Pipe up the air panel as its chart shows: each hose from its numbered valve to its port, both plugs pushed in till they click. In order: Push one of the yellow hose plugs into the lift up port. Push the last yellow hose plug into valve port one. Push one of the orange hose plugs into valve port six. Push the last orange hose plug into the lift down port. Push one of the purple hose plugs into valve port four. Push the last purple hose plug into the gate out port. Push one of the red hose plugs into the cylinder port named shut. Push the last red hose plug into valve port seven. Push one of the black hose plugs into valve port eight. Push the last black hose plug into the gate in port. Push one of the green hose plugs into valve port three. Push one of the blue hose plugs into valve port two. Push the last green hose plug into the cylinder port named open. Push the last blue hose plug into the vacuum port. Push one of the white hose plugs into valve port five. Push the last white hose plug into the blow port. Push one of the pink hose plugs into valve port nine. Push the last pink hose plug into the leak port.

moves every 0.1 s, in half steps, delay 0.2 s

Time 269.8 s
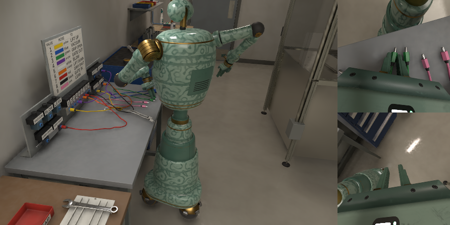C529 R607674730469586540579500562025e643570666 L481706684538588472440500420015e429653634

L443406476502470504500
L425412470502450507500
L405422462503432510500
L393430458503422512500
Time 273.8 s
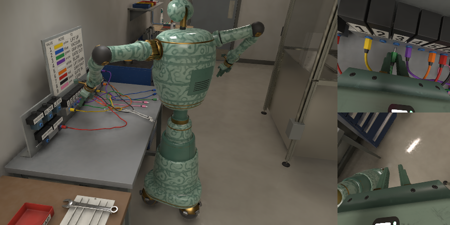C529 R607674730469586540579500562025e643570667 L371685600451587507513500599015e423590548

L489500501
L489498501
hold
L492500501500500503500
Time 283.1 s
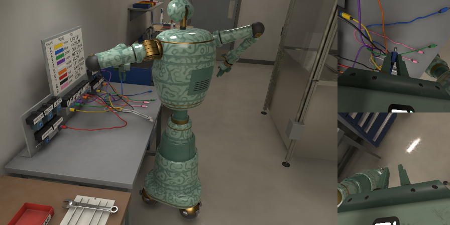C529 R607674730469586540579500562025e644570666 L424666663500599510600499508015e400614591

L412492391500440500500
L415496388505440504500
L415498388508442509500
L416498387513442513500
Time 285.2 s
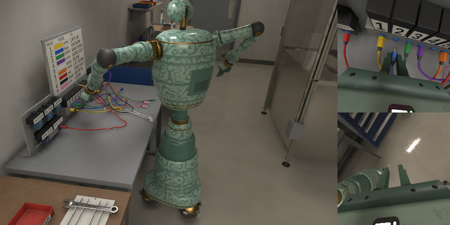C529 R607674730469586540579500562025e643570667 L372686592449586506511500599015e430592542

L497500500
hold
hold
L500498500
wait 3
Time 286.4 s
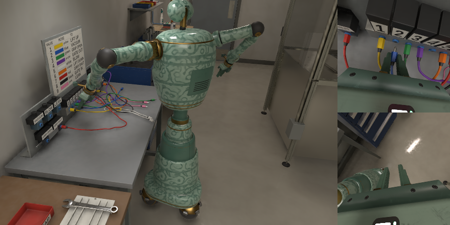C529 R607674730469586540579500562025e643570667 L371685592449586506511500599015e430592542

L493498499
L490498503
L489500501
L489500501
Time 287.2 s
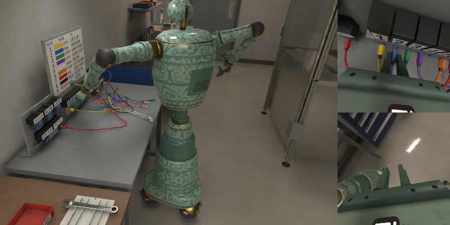C529 R607674730469586540579500562025e643570667 L368685592450586506511500599015e428592543

hold
L486500502
L478500503
L473500502
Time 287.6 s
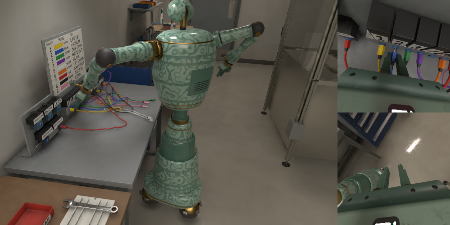C529 R607674730469586540579500562025e643570667 L367685592450586506511500599015e428592543

L470500502
L470500502
L482500501
L489500501
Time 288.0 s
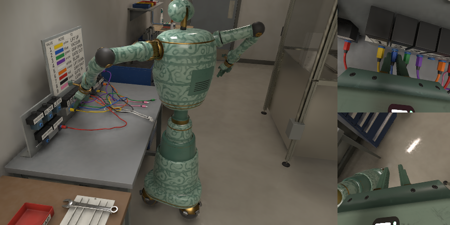C529 R608674730469586540579500562025e643570667 L365685592451587506511499599015e426592545

L497498500
L503498500
L507498498
L507498501
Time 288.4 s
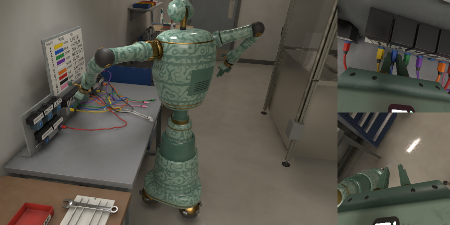C529 R607674730469586540579500562025e643570667 L365685592450587506511500599015e427592544

L507498501
hold
hold
L507498501500500497510
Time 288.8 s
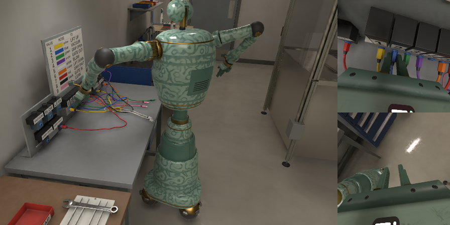C529 R607673730469586540579500561025e643570667 L365685592449586506511500599015e427592544

hold
L506498499500500500500
hold
hold
L500500500
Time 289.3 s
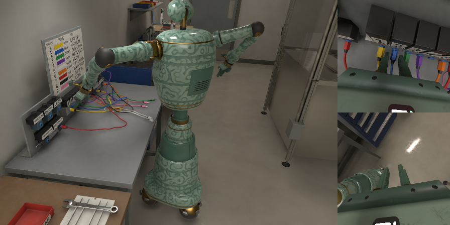C529 R607674730469586540579500562025e643570667 L366685592450586506511500599025e428592544

hold
hold
L520476498
L541454496500502497500
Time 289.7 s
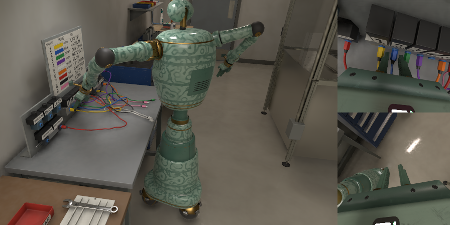C529 R607674730469586540579500562025e643570667 L366685592450586506511500599025e428592544

L569444495499514492500e560464465
L589444503497528485500
L581444542494542478500
L560450589491552473500e477466520
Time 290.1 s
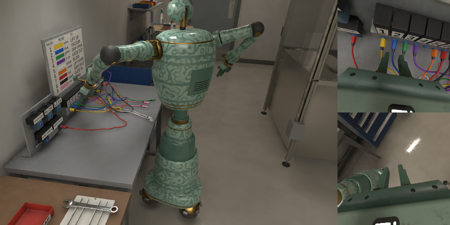C529 R607673730469586540579500561025e643570667 L377675591454588509518500598025e435587539

L538462618486560472500e437500539
L526472629485566473500e413530554
L534486630483570477500e402554568
L548498628483572479500
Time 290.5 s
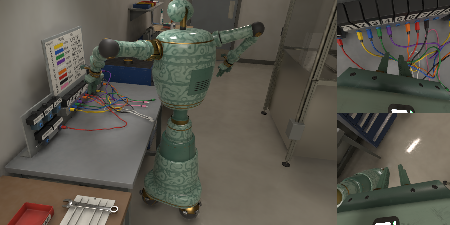C529 R607674730469586540579500561025e643570667 L388666607472595515549501587025e433580542

L561512618484574485500
L572522609486576492500
L581530601494576498500
L588534596500578500500
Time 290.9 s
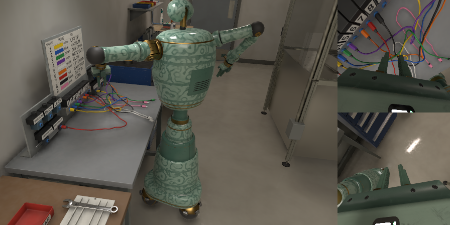C529 R607674730469586539579500562025e643570667 L400666636496599510590500543025e413594558

L592538594507578501500
L596540592514576498500e481562584
L603538585519574495500
L611534576525572491500
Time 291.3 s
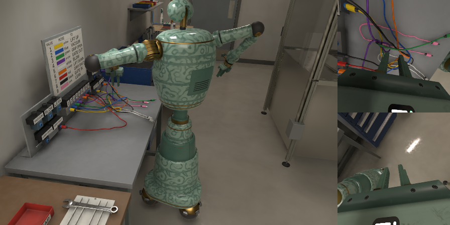C529 R607673730469586540579500562025e643570667 L416673655501599511600500493025e403610578

L622534561527568485500
L627532548525564481500
L633528527524560478500
L634526510520554478500
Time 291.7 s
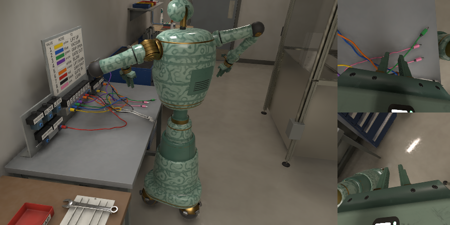C529 R607674730469586540579500562025e643570667 L440681671516596522582499442025e403624593

L624532500516544479500
L602544496511530483500
L566552496506516489500
L534552496
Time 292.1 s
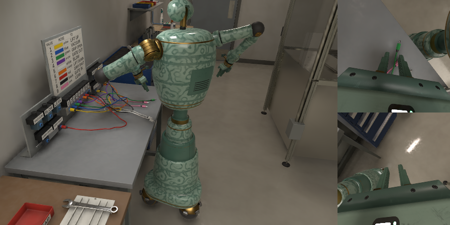C529 R607674730469586540579500562025e643570667 L468687675540589524552500414025e408636601

L512534497
hold
hold
hold
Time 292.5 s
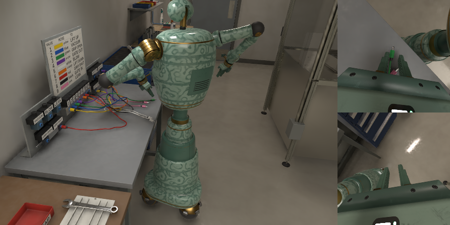C529 R607674730469586540579500562025e643570667 L478697675546586523545500411025e413644602

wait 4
L505516504
L511532509
L511540509500498503500
L505536506
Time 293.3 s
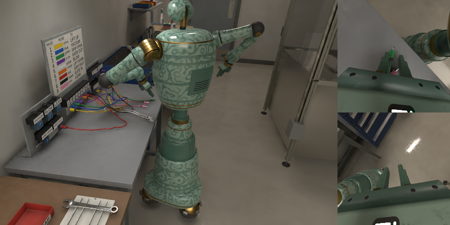C529 R607674730469586540579500562025e643570667 L478697675545586523546500411025e414645602

L503530502
L500522500
L500510500
hold
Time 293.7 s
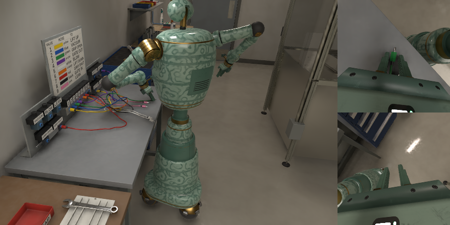C529 R607674730469586540579500562025e643570667 L480706676544587523546500411025e417649603

hold
L500500500500500500474
hold
hold
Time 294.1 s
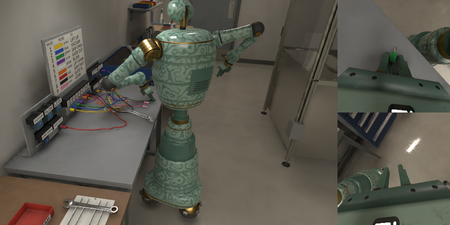C529 R607674730469586540579500562025e643570667 L480708677544586524546500411025e417649603

hold
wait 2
L498472499
L494442495
L475420486
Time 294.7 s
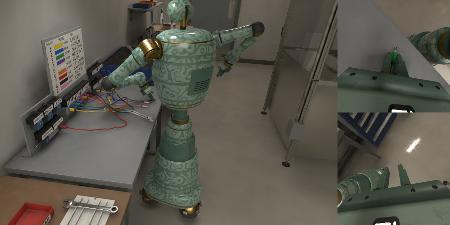C529 R607674730469586540579500562025e643570667 L480707677544586523546500411014e417649603

L453412476
L425422460
L400440446498498499500
L387460437498488499500
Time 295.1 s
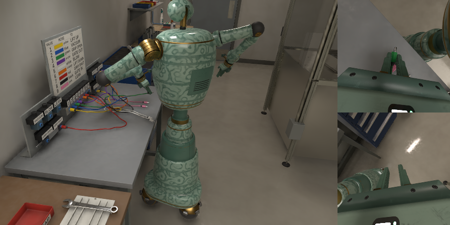C529 R607674730469586540579500562025e643570667 L473690673544587524546501411014e410640600

L382476434500474500500
L385484426499464502500
L391488418498456503500
L399488409498450503500
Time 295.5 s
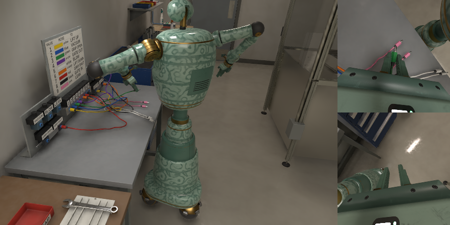C529 R607674730469586540579500562025e643570667 L449682659540587529558501418014e405620579

L405488401499448502500
L411490393497444500500
L416492389496440502500e558396454
Re499504494 L420490385496438502500e564414456
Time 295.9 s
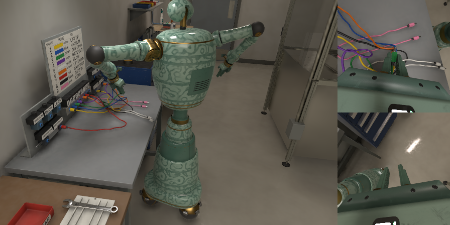C529 R607674730469586540579500562025e643570667 L427680639526588541584500445013e413593559

L424490383499438502500
L423492380499436502500
L425492378497434500500
L425492378498434499500
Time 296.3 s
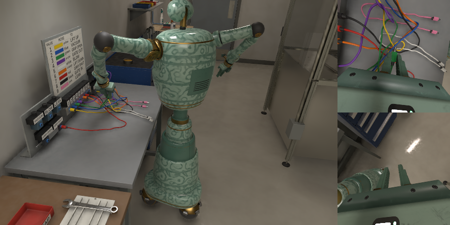C529 R607674730469586540579500562025e643570666 L410678614505588547599500489013e426574549

L427494378500434500500
L433496375499434502500
L439496369499434502500
L447500366499436502500
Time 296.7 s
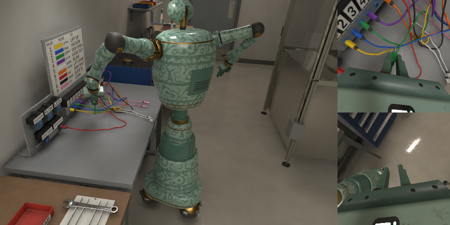C529 R607674730469586540579500562025e643570666 L394676588482588543593500538013e441572540

L458506364500438503500
L472510360500440503500
L485516359500442503500e542530479
L494522361499446502500e537538481
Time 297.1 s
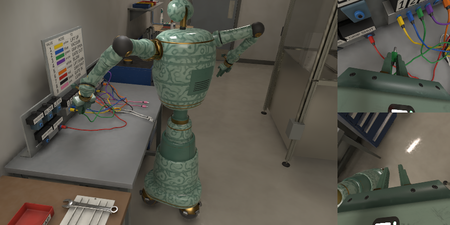C529 R607674730469586540579500562025e643570666 L384677562465588533569500572013e451575535

L495528362499450502500
L479542377499454502500
L457554399499460502500e477574497
L434558444497474500500e457580507
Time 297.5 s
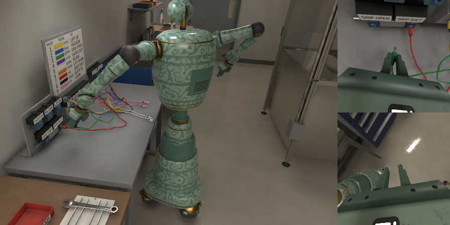C529 R607674730469586540579500562025e643570666 L382683529453587516530499595013e459584530

L421556484497484500500e441576518
L427540506e440554522
L446524511e457540520
L472510506e481522511
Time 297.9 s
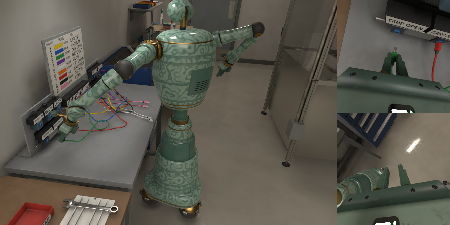C529 R607673730469586540579500562025e643570667 L370694518451587508513498599013e451601531

L490502503
hold
L499498502
hold
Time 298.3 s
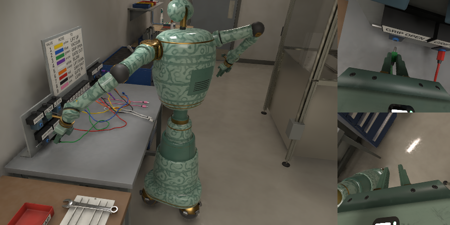C529 R607674730469586540579500562025e643570667 L363697520451587507512500599013e446607534

hold
hold
L499498502
hold
hold
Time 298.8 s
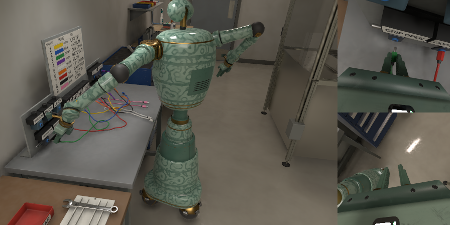C529 R607674730469586540579500562025e643570667 L363697520451587507512500599013e446607534

hold
L496498499
L490498497
L488498496
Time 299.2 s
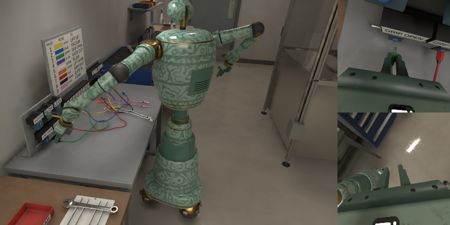C529 R607674730469586540579500562025e643570667 L363697520451587507513500599013e446607534

L488498496
L490498497499500502500e499514502
L490498500e499512502
L490498500e495506504
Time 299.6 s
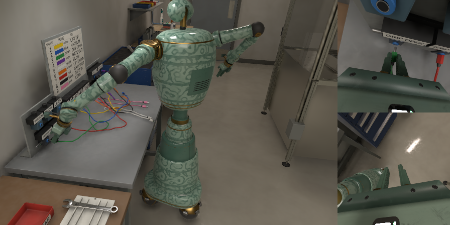C529 R607674730469586540579500562025e643570667 L360697519450587507513500599013e444608535

L489500501e489508504
L489500501
L488498503
L490498503
